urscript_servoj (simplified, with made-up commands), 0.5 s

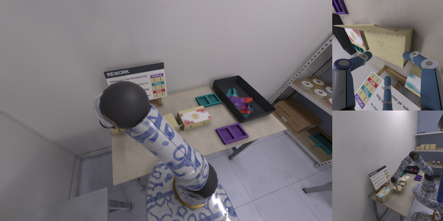R joints -51 32 -12 115 -39 56 7, 426 120 143, 22 -62 -76, 53 73 -44, 80, tips 0 -48 147, 41 24 147, -41 24 147. Torso joints 556. Base. Camera 12 129 774, 60 -18 -78, -29 -96 0
servoj([-0.8972, 0.5605, -0.2097, 2.0144, -0.6812, 0.9803, 0.1298])
rq_move(112)
set_thumb([0.000, -0.048, 0.147])
set_index([0.041, 0.024, 0.147])
set_middle([-0.041, 0.024, 0.147])
set_torso([0.556])
set_base([0.000, 0.000, 0.0000])

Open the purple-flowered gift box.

servoj([-0.8860, 0.6243, -0.2148, 2.0086, -0.6916, 0.9268, 0.1636])
rq_move(111)
set_index([0.041, 0.023, 0.147])
set_middle([-0.042, 0.024, 0.147])
set_base([0.000, 0.000, 0.0001])
